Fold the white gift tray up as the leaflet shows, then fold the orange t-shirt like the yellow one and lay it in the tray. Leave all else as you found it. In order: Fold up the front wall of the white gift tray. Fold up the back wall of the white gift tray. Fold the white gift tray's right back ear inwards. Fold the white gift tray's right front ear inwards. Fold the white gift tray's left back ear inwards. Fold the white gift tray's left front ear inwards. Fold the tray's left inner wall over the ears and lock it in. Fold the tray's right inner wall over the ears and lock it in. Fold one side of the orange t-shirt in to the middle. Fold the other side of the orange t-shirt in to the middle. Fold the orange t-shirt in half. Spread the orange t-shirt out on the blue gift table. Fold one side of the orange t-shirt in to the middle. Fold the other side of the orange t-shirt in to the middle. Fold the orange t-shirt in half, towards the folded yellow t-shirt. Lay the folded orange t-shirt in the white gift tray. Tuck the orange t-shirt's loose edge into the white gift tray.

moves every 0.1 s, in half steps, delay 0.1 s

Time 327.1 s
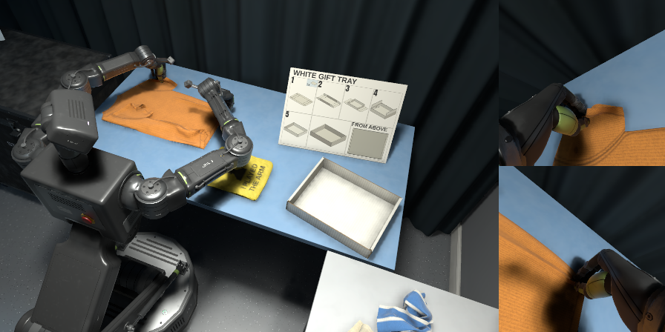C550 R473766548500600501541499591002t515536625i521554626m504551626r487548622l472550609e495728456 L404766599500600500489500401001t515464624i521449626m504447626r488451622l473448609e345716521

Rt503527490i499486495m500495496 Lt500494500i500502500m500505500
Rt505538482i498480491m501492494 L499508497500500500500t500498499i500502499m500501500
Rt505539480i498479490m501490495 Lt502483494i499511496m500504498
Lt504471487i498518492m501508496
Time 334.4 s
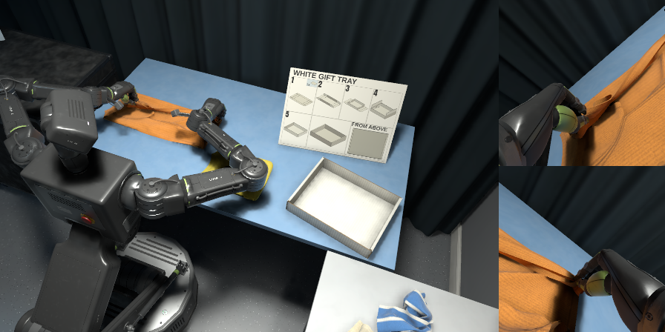C550 R468759533513590541527457586000t514546623i521552626m501551625r487547622l472549609e507733435 L385756547519593532454537419000t514461625i521449626m503452625r488453622l473451609e287713508

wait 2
R499498497503498499500 L500500496502500501500
R497500496505498498500 L498504495
R498504495508500497500 L497508492503500499500
R498506495510500498500 L496512489
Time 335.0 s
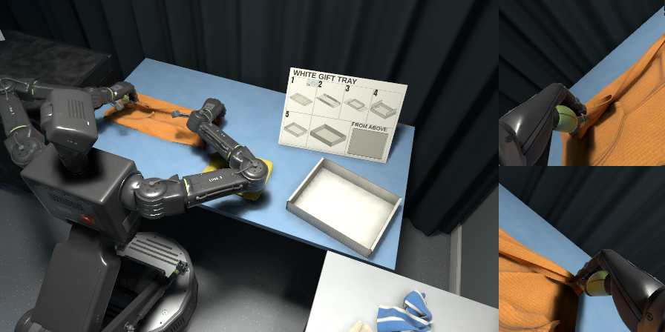C550 R468759533514589543526455586000t514546623i521552626m501551625r487547622l472549609e507734434 L385756547518593532453537420000t514461625i521449626m503452625r488453622l473451609e287713508

R498508495510500498500 L496514489504500497500
R498510495510500498500 L496516489
R499508497507500499500 L496512494
R499504497 L499508497
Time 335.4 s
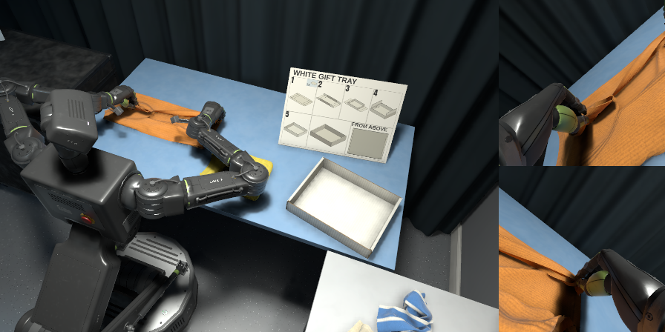C550 R468761532515586549525449582000t514546623i521552626m501551625r487547622l472549609e507737433 L384760545520592534454540421000t514461625i521449626m503452625r488453622l473451609e286715508

L499504497503500499500
L499500497
L498498499500500500500
hold
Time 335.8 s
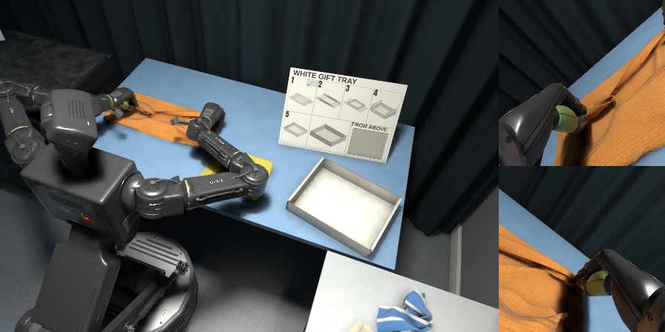C550 R468762532515585550525448581000t514546623i521552626m501551625r487547622l472549609e507737432 L384761545520591535454541421000t514461625i521449626m503452625r488453622l473451609e286716508

hold
hold
R498498495496500500500t506529484i498480491m503490495r500501500l500501500e501490503 L498498495497500501500t506466483i498521490m502507496r500499500l499499500
R497498492492500503500t503512493i499493496m503498497r500508500l499506501e500486504 L498498490494500504500t503482492i500504498m501498498r499492501l499494501
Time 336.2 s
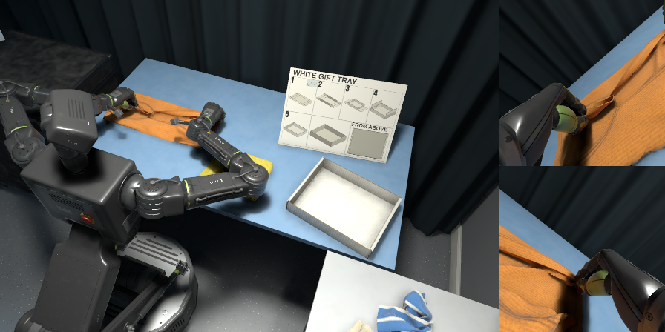C550 R468762532515586549525448582000t514546623i521552626m501551625r487547622l472549609e507737432 L384761545520592535454540421000t514461625i521449626m503452625r488453622l473451609e286716508

R498498490489500504500t502489501i500508499m503511500r499515500l499514501 L496498489494500504500t502503498i500491499m501488500r499485501l498485501
R498498490488500503500t501479502i500513500m502515500r500517501l499516500 L496498489494500504500t501513500i500485500m500484501r500483500l500480500
R495498491488500501500t502478502i499515500m502514500r501509499l500514500 L496498489494500504500t501517501i499483500m501485501r501487500l501486499
R495498491490500502500t500487501i500510500m500507500r501507499l500508499 L498498490494500504500t500512501i500490500m500491500r500493499
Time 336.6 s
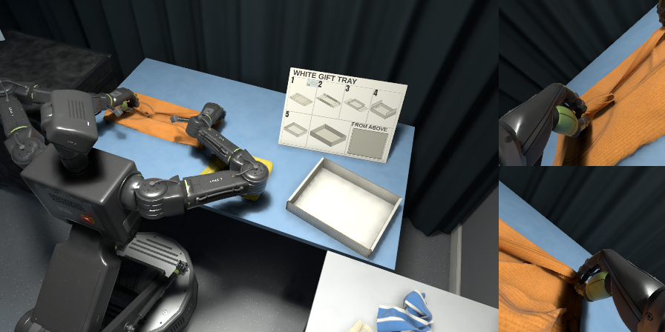C550 R467762530513590542527456586015t515533624i521562626m504564625r487563622l472564610e508735433 L383761543517594530453535419014t515467624i521438626m504438625r487437622l472433610e286715508

R498498490489500504500t500497500i500503500m500502500l501504499 L498498490494500504500t500504501i500497500
R498498490489500504500 L498498490493500506500i500501499m500499500
R497498492489500504500i500499500 L496498489493500506500t500499500i500501500
R495496491488500503500 L495498491494500504500
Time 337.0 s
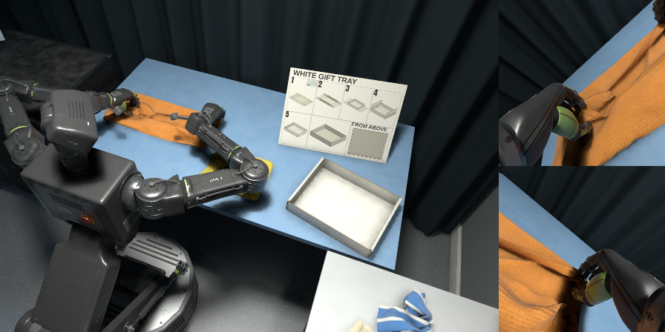C550 R466763528511593535527464589027t515526625i521568626m504568625r488568621l472570609e508733434 L382761540514596525452529417027t515475625i521432625m504432625r487432621l473430609e287714508

R495496491488500503500 L497498492494500504500
R495498491489500504500 L498498490492500503500
R498498490489500504500 L498498490492500503500
R498498490490500502500 L496498489494500504500
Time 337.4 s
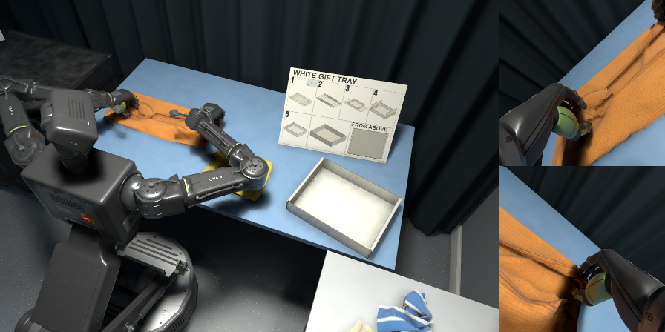C550 R466763526508596526528472592027t515526625i521567626m504568625r488568621l473570609e507731435 L382762539512597520451523416026t515474624i521432626m504432625r487432621l473430609e287712508

R496498494495500502500
hold
hold
hold
R500490496496498500500t500498500i500502500m500502500r500502500l500502500 L497498488496500503500e503486499
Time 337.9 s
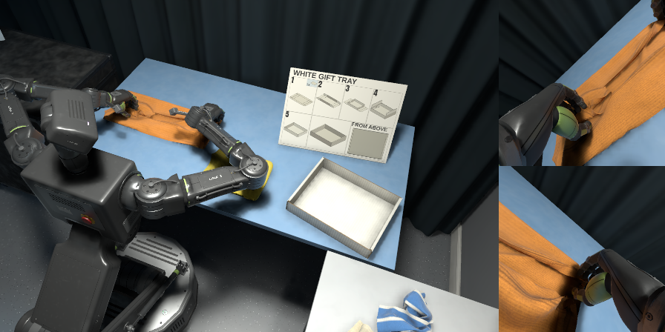C550 R465763525507597523529476593027t515526625i521567626m504568625r488568621l473570609e507730435 L381762538510598518451521415026t515474624i521432626m504432625r487432621l473430609e287712508

R500480496493492501500t500493500i500507500m500507500r500507500l500507500 L495496478490500507500e504482500
R500470496490484502500m500506500 L493492472488500507500
R499466497488478503500 L493492472485500508500
R497468501488474503500 L495492478489502506500
